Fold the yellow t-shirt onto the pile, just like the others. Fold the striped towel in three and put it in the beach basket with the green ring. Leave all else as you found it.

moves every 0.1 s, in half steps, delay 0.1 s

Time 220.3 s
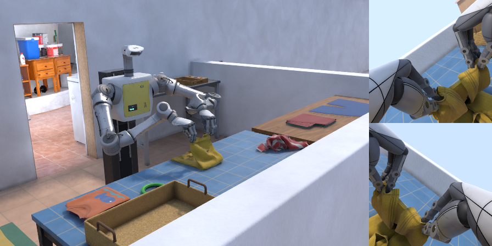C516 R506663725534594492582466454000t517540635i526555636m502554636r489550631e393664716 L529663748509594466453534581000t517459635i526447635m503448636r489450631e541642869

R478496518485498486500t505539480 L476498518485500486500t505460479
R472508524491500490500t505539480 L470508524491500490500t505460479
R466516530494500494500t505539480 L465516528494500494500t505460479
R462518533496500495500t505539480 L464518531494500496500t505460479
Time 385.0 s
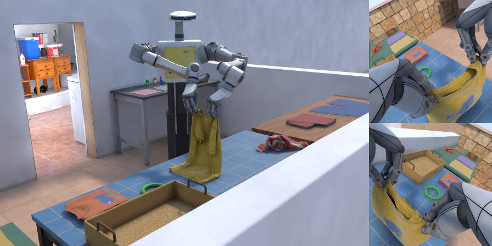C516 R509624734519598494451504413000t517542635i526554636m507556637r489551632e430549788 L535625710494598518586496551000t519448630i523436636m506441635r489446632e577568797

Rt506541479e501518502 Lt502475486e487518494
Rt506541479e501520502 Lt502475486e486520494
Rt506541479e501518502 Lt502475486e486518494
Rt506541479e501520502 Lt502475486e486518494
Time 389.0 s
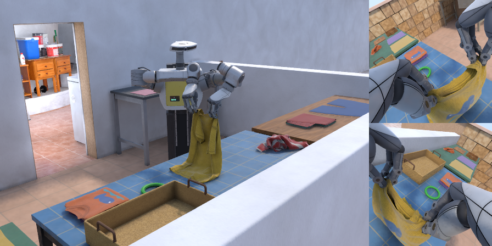C516 R509624734519598494451504413000t517542635i526554636m507556637r489551632e428587789 L535625710494598518586496551000t519448630i523436636m506441635r489446632e571590797

R515520520498500501500t506541479e520536496 L514518523498500501500t502475486
R530534534497500503500t506541479e515496501 L527534538497500503500t502475486
R537540543497500503500t506541479e516474503 L536542545t502475486
R535540543497500503500t506541479e524482503 L536540545497500505500t502475486
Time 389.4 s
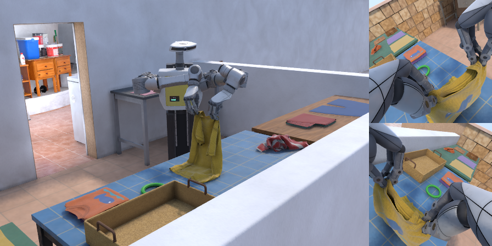C516 R512629738518598493451503413000t517542635i526554636m507556637r489551632e431596788 L537629713494598517586496551000t519448630i523436636m506441635r489446632e582593800

R532542540497500503500t506541479 L533542544497500503500t502475486
R532544540499500503500t506541479 L532542540497500503500t502475486
R532542540499500503500t506541479e534512502 L532540540497500503500t502475486
R533542542497500503500t506541479e533496504 L533542542499500504500t502475486
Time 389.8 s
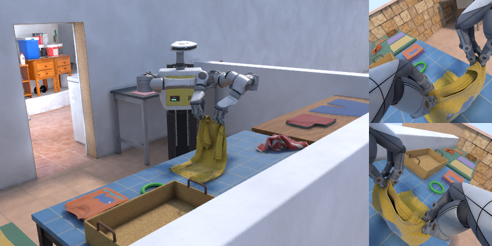C516 R520638746516598491451500413000t517542635i526554636m507556637r489551632e437595788 L545638722491599515586500551000t519448630i523436636m506441635r489446632e599600808

R533540542t506541479e537498505 L534540541499500504500t502475486
R534540541499500503500t506541479 L533540542497500503500t502475486
R534542539497500503500t506541479 L532542540497500503500t502475486
R531542538t506541479 L531542538497500503500t502475486
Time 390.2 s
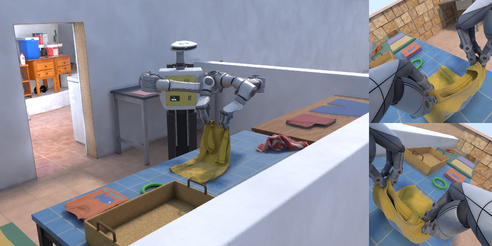C516 R528647754514598489451497413000t517542635i526554636m507556637r489551632e445595789 L553647730489599513586503551000t519448630i523436636m506441635r489446632e610605817

R528542535497500503500t506541479e537544505 L528542535497500503500t502475486
R526544534t506541479e538544507 L528542533t502475486
R525546532497500503500t506541479e536532507 L525544532499500503500t502475486
R524544530t506541479 L525546532497500505500t502475486
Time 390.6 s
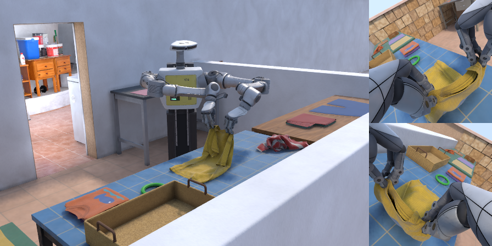C516 R535657762511599487451494413000t517542635i526554636m507556637r489551632e453603790 L560657737487599511586506551000t519448630i523436636m506441635r489446632e619609825

R526544529497500503500t506541479 L527544531497500503500t502475486
R527542531495500504500t506541479 L527542531497500503500t502475486e519516527
R525544532t506541479 L525544532497500503500t502475486e521512531
R525544532496498501500t506541479 L525544532497500503500t502475486
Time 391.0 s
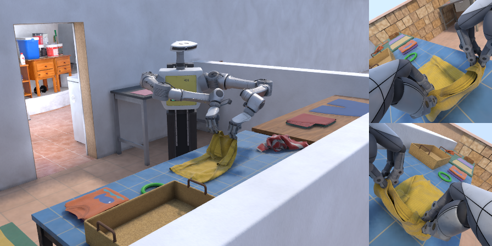C516 R541667767509598484451491413000t517542635i526554636m507556637r489551632e461609793 L566667744484598509585509551000t519448630i523436636m506441635r489446632e624614833

R525546532497500503500t506541479 L524544530497500503500t502475486
R524544530497500503500t506541479 L524544530497500503500t502475486
R524548530497500503500t506541479e541526522 L524548530497500503500t502475486
R522550529496500501500t506541479 L524550528497500503500t502475486
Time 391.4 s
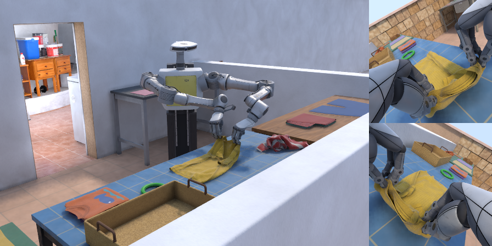C516 R547677774506598482452488413000t517542635i526554636m507556637r489551632e469616796 L571677750482598506585513551000t519448630i523436636m506441635r489446632e629617840

R522552529496500501500t506541479 L524552528497500503500t502475486
R522552529497500503500t506541479 L522552529497500503500t502475486
R524550528495500504500t506541479 L523552526497500503500t502475486
R521546525t506541479 L521546525496500501500t502475486
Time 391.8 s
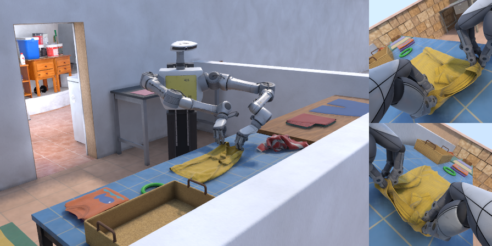C516 R551687779505598480452485414000t517542635i526554636m507556637r489551632e477622802 L576687755479598504585516551000t519448630i523436636m506441635r489446632e631622846

R511528515t506541479e516530518 L512526517498500501500t502475486
Rt506541479 Lt502475486
Rt506541479 L496498501t502475486
Rt506541479 Lt502475486
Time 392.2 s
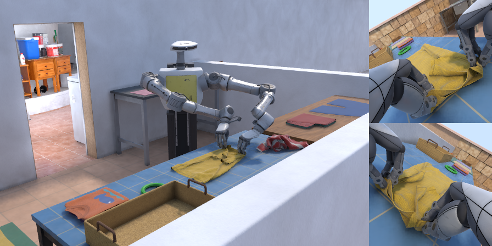C516 R555695782503598478452482414000t517542635i526554636m507556637r489551632e481628805 L580695758478598502584518551000t519448630i523436636m506441635r489446632e632625849

R499498503t506541479 Lt502475486
Rt506541479 Lt502475486
Rt506541479 Lt502475486
Rt506541479 Lt502475486
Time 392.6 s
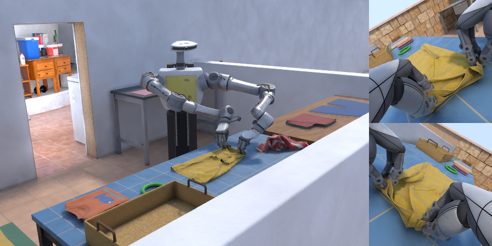C516 R555695782503598478452483414000t517542635i526554636m507556637r489551632e481628805 L580695758478598502584518551000t519448630i523436636m506441635r489446632e632625848

Rt506541479 Lt502475486
Rt506541479 Lt502475486
Rt505540480i493478489r500501500 Lt502476487m500510495
R499500504t503527487i496488494m499493494r500507500 L499500503t500488494i499516493m500504497r500495500
R499504504t500503496i499506499m500508497r500514500 L501502504501500497500t497508501i501501497m500493499r500492500
R499504504502500499500t498488499i499516500m500511498r500518501 L501504504t496522504i501492499m500487501r500487500
R499504504t497484500i499519500m500514499r500511500 L501502504502500499500t495525504i500491499m500487501r500485500
